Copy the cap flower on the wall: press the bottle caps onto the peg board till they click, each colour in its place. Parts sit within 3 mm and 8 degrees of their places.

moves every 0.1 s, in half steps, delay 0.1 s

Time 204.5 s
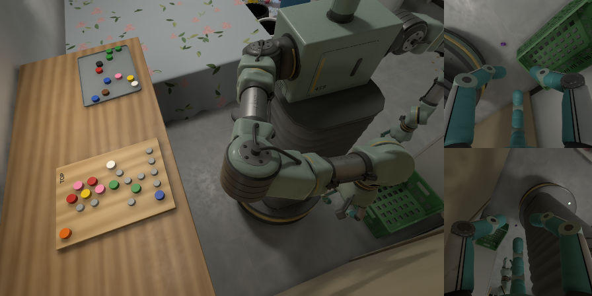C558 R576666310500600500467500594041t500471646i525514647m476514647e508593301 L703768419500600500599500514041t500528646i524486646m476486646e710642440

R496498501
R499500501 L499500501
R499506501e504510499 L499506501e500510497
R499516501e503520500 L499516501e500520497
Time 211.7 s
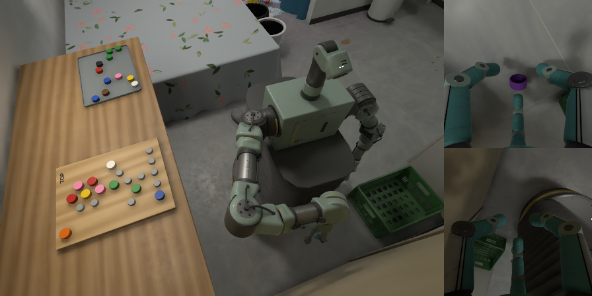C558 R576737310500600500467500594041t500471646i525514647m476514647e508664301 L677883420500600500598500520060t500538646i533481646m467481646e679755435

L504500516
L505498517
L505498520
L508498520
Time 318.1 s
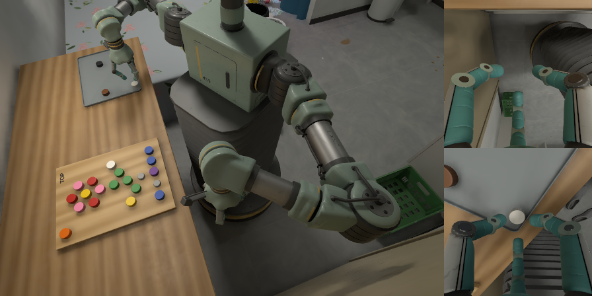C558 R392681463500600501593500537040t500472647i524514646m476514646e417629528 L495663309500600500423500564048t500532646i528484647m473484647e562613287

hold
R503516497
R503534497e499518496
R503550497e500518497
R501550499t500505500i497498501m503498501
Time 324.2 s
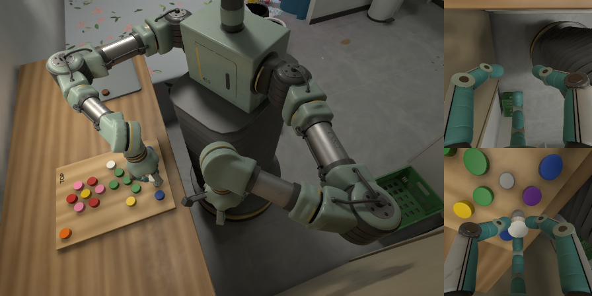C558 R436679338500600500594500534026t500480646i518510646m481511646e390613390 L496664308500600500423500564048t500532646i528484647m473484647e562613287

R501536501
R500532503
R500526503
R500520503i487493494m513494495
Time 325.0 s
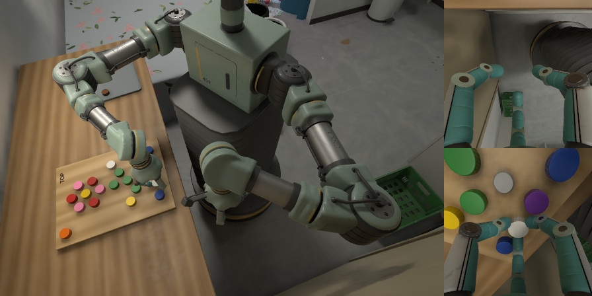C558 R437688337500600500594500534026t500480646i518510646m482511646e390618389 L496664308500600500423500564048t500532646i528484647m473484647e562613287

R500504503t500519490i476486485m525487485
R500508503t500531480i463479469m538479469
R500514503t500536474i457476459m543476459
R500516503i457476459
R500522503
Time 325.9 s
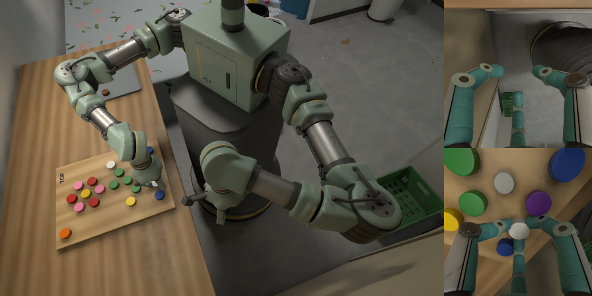C558 R436689337500600500594500534023t500482644i518510645m484512645e390619389 L496663309500600500423500564048t500532646i528484647m473484647e562613287

R501516504t500527483i465480473m533479473
R501508504t500510496i486492494m513492494
R501504504t500499500i500500501m500500501
R501500504t500498500i501501500m499501500
R501498504t500497500i502501500m498501500
R500490506t500501500i499500500m501500500
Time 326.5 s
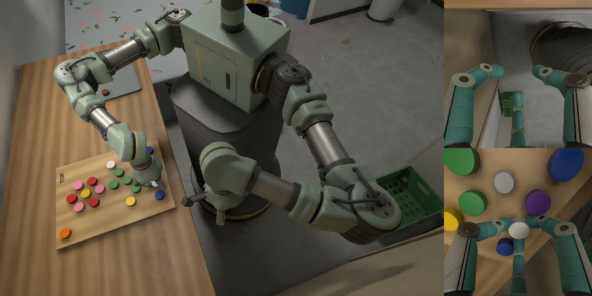C558 R437689337500600500594500534028t500479645i520510646m482513645e390619389 L496664308500600500423500564048t500532646i528484647m473484647e562613287

R500472506t500498500i502501500m498502500
R495450513i502502500m498502500
R478436537499494501500t500498499
R457434568499488501500t500498500m498501500
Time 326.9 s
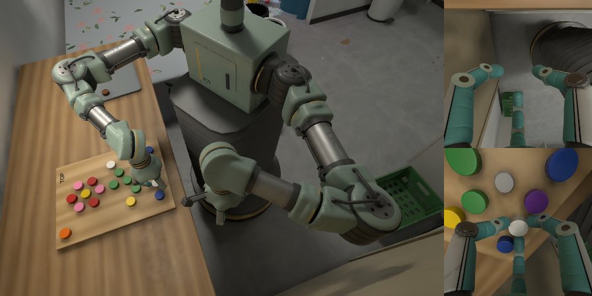C558 R436684338500600500594500534032t500477645i522512646m480514646e389615391 L496664308500600500423500564048t500532646i528484647m473484647e562613287

R438450597500480500500t500497501i502501500m497500500
R427468615500474500500t500496502i502501501m497500501
R422486625501470499500t500496502
R422494628500468500500i501501501m498500501
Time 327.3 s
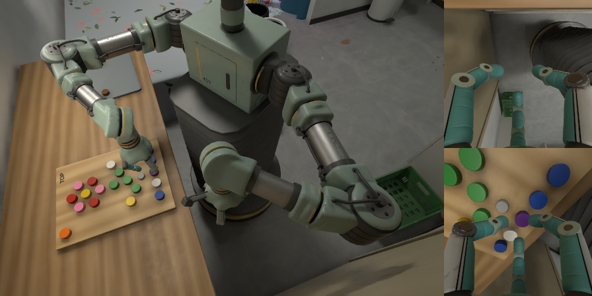C558 R428677350500600500591500542037t500475645i524513646m477515646e381610402 L496663308500600500423500564048t500532646i528484647m473484647e562613287

R424496629501466499500
R425498631500466500500t500499500
R426498632501466501500
R429498632501466501500
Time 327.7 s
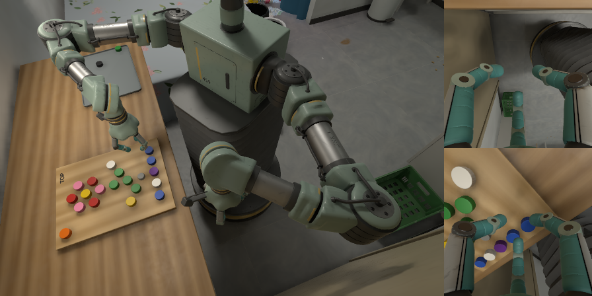C558 R414677374500600499580500561040t500472647i525514647m476514647e371608433 L496664308500600500423500564048t500532646i528484647m473484647e562613287

R429498632501468501500
R432498632501468499500e503496667
R434498634501468499500
R436498634500466500500
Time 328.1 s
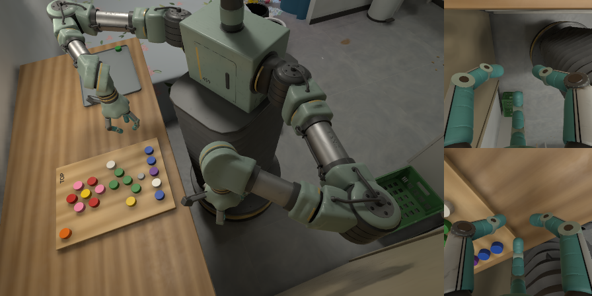C558 R402677395500600500567500574041t500472647i525514647m476514647e370607461 L496663309500600500423500564048t500532646i528484647m473484647e562613287

R438498635501466501500
R438498635501466501500
R439496637501466501500
R442498637500466500500
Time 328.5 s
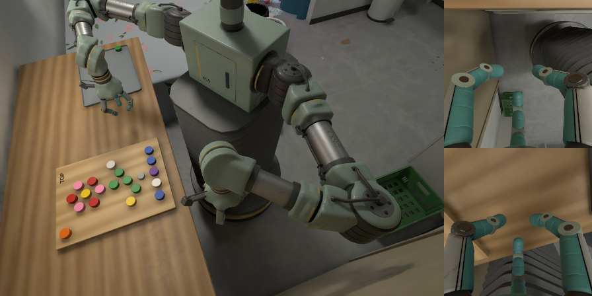C558 R391677417500600500552500585041t500472647i525514647m476514647e379612490 L496663309500600500423500564048t500532646i528484647m473484647e562613287

R446498638500466500500
R449498638503466500500
R450498640503466500500e597564606
R450498640501466501500
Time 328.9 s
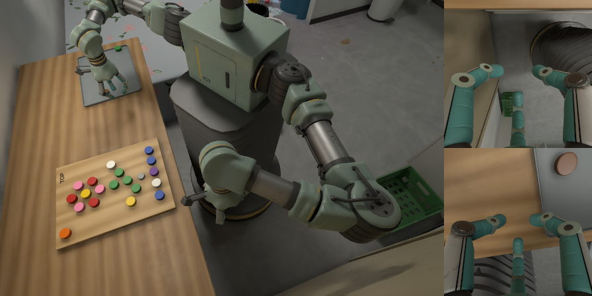C558 R382677440500600499535500594041t500472647i525514647m476514647e395623512 L496663309500600500423500564048t500532646i528484647m473484647e562613287

R450498640501466501500
R454498641501466501500
R456496643501466501500e584504558
R459496643501466501500e580498551
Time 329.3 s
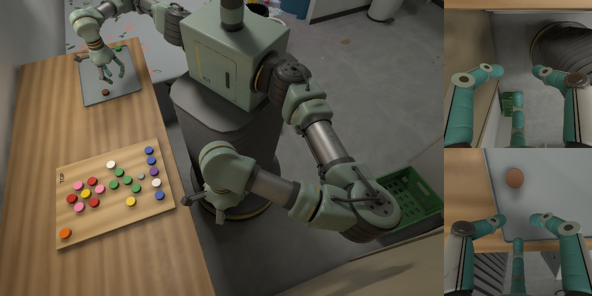C558 R374677463500600499517501599041t500472647i525514647m476514647e411628524 L495663309500600500423500564048t500532646i528484647m473484647e562613287

R459496643501466501500e568488540
R462496643501464501500e563482535
R463496645501464501500e554476529
R464496643501466501500e546476523
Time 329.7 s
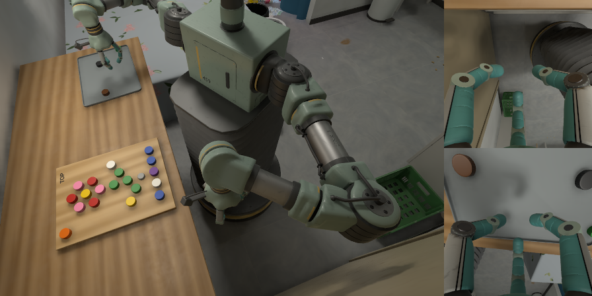C558 R367677486500600499498501600041t500472647i525514647m476514647e422626531 L496664309500600500423500564048t500532646i528484647m473484647e562613287

R469498645501466501500e535474517
R469498645501466501500e525472512
R473500643501466501500e520474509
R474504636501466501500e510478505
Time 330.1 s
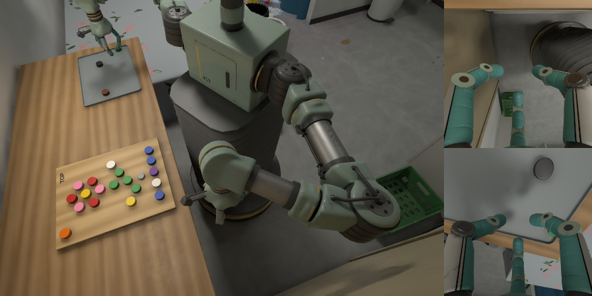C558 R362677507500600499482501598041t500472647i525514647m476514647e427623533 L495663309500600500423500564048t500532646i528484647m473484647e562613287

R481514611501472501500e504490502
R487522583501478501500e493500498
R494518547501486501500
hold
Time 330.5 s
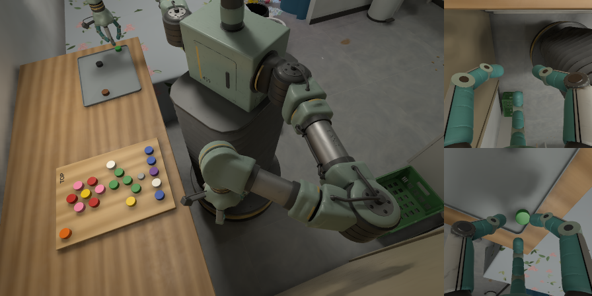C558 R358679527500600499466501594041t500472647i525514647m476514647e428620534 L495663309500600500423500564048t500532646i528484647m473484647e562613287

hold
hold
hold
hold
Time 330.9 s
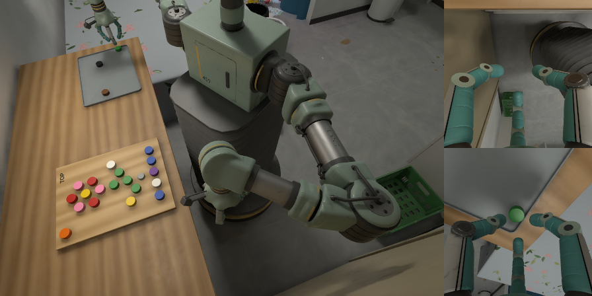C558 R358680529500600500463500593041t500472647i525514647m476514647e428621534 L495663309500600500423500564048t500532646i528484647m473484647e562613287

hold
R504496499
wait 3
R504518499
R504536499
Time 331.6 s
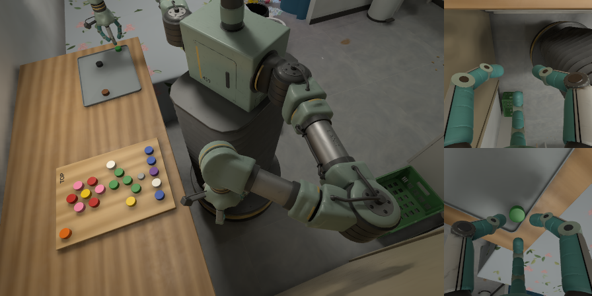C558 R358680529499600500463500593041t500472647i525514647m476514647e428621534 L495663309500600500423500564048t500532646i528484647m473484647e562613287

R504550499
R504550499t500504500i496498500m503498500
R503542500500500500500t500505500i495498500m504497500e497526497
R503530500i495498500m504497500e497522497
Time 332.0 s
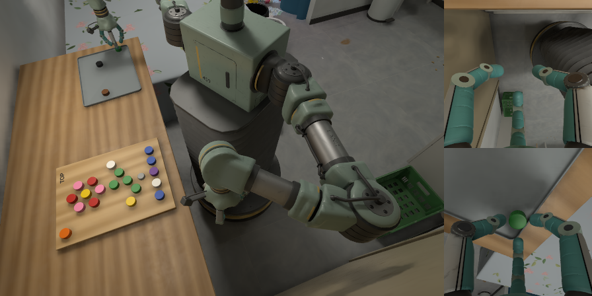C558 R358688529500600500463500593038t500473647i523513647m477514647e428625534 L495663309500600500423500564048t500532646i528484647m473484647e562613287

R503516500t500505500i495497500m504497500
R503506500t500505500m504497500
Rt500503499i496498498m504498498
Rt500506497i491495495m509495495
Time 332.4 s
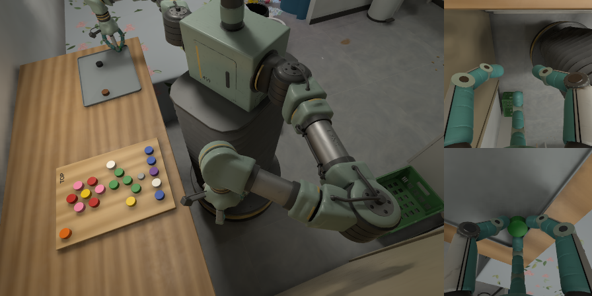C558 R358691529500600500463500593029t500478647i519511647m480511647e428626533 L495663309500600500423500564048t500532646i528484647m473484647e562612287

R501496501t500510495i486492492m514492493
R501492501m513493494
R503472500t500509496i487493494
R504450493
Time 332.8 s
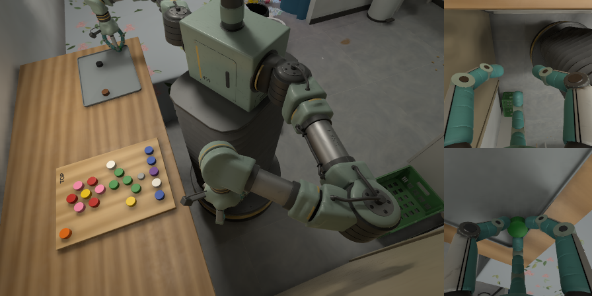C558 R358691529500600500463500593026t500479646i518510646m482511646e428626533 L495663309500600500423500564048t500532646i528484647m473484647e562613287

R511428468
R518420437i487494494e503472503
R527434400
R534454378
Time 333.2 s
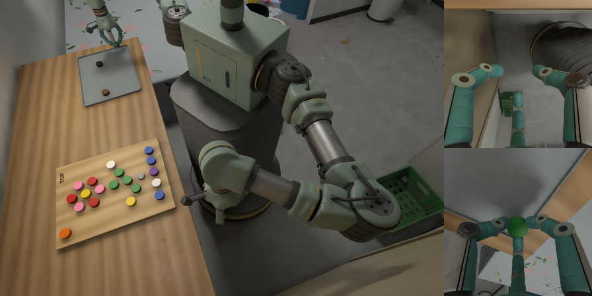C558 R360681523500600500463500593026t500479646i518510646m482511646e429621534 L495663309500600500423500564048t500532646i528484647m473484647e562612287

R537476364e487504495
R540488358499502499500e473512489
R541496357e464518485
R543496358e457518480
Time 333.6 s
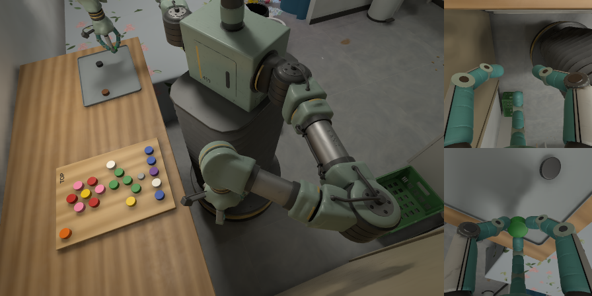C558 R365677501500600501463499593026t500479646i518510646m482511646e427622533 L495664309500600500423500564048t500532646i528484647m473484647e562613287

R544498357e446518474
R543496358e433512467
R546498359e424512457
R546498359e415508451
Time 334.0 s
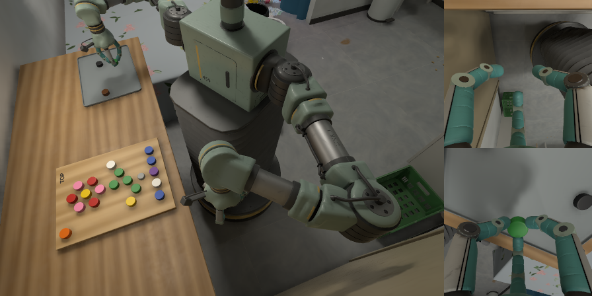C558 R372677477500600500463500593026t500479646i518510646m482511646e417625528 L495664309500600500423500564048t500532646i528484647m473484647e562613287

R547496360500502500500e406500438
R547498360m511492494
R550496360
R550496360
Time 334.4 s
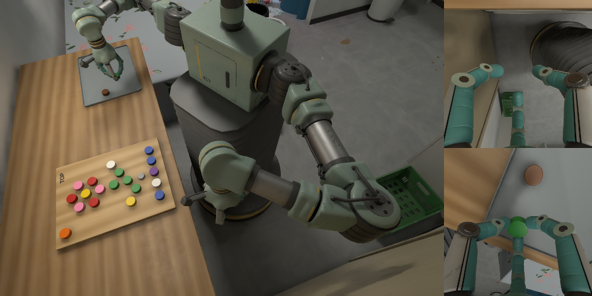C558 R379677454500600501464499593026t500479646i518510646m481510646e401624518 L495663309500600500423500564048t500532646i528484647m473484647e562612287

R551498362
R551498362
R554498362
R554498362
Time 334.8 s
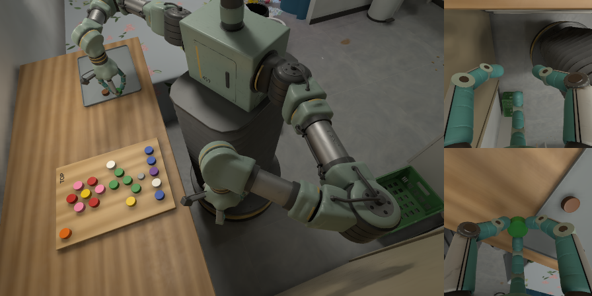C558 R385677434500600501464499593026t500479646i518510646m481510646e388618504 L495663309500600500423500564048t500532646i528484647m473484647e562612287

R555498363497502500500
R555496363e437468331
R557496362e452472323
R558498363
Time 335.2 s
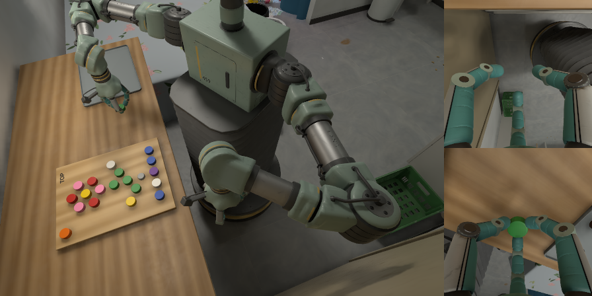C558 R395677408500600501465499594026t500479646i518510646m481510646e372611471 L495663309500600500423500564048t500532646i528484647m473484647e562612287

R558498363
R558498363
R558496363
R559498365
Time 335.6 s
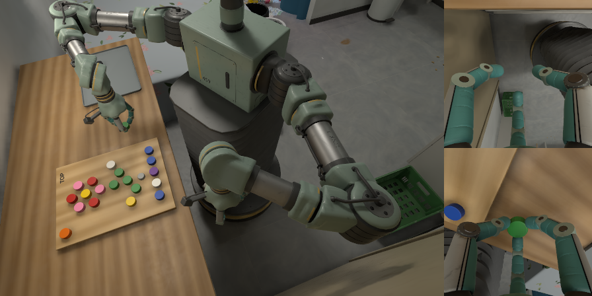C558 R404677386500600501465499594026t500479646i518510646m481510646e369609442 L496663309500600500423500564048t500532646i528484647m473484647e562612287

R561498366500502500500
R562498368
R561498369
R558502374
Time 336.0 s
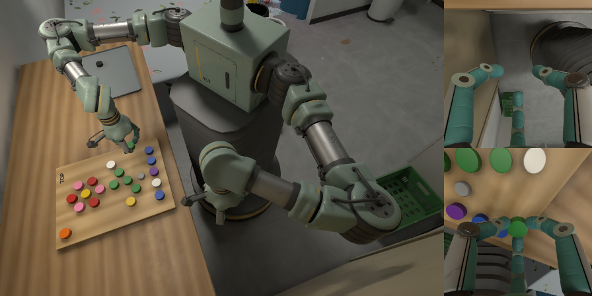C558 R414677363500600501466499594026t500479646i518510646m481510646e375609417 L496664308500600500423500564048t500532646i528484647m473484647e562612287

R549506397497500500500
R538508421
R523506454
hold
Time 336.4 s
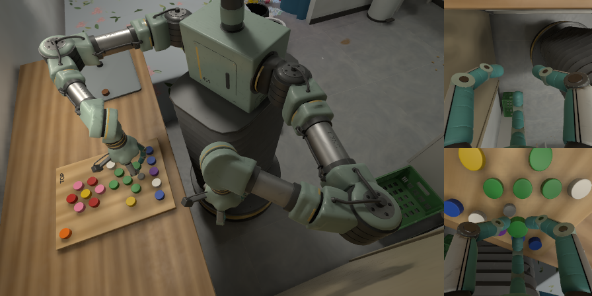C558 R421678346500600501466499594026t500479646i518510646m481510646e382610402 L496664308500600500423500564048t500532646i528484647m473484647e562612287

hold
hold
hold
hold
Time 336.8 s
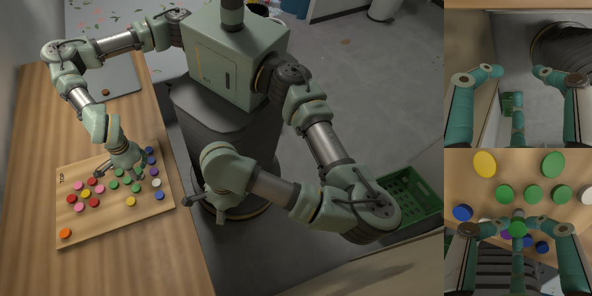C558 R422679344500600500466500594026t500479646i518510646m481510646e382611401 L496663308500600500423500564048t500532646i528484647m473484647e562612287

hold
Rm512494494
R497498506
hold
hold
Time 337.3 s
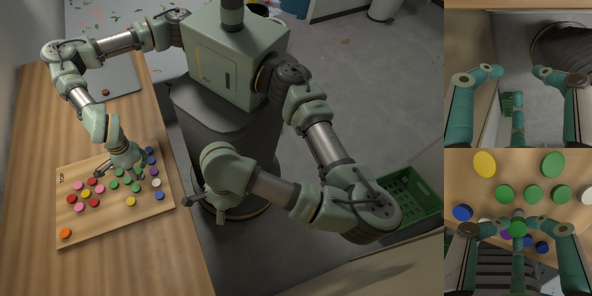C558 R422679344500600500466500594026t500479646i518510646m482511646e382611402 L496664308500600500423500564048t500532646i528484647m473484647e562612287

hold
hold
R500512503
R499526501
R500536503
